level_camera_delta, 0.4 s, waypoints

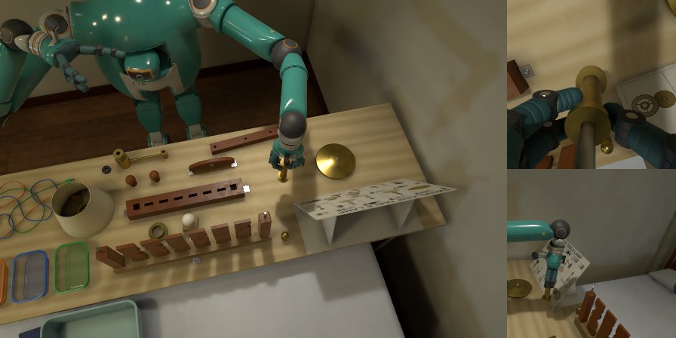R -362 671 586, 92 7 -38, -34 -32 -88, 126, tips 0 -75 146, 12 74 147, -12 74 147. L 101 1016 497, 0 100 0, 98 0 -20, 13, tips 0 15 145, 12 -15 147, -12 -14 146. Base. Camera 1217, 0 90 43, 100 0 0

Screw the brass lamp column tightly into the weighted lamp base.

R500500500 L579495540500426500487t500489496i500509497m500508497 B500500500
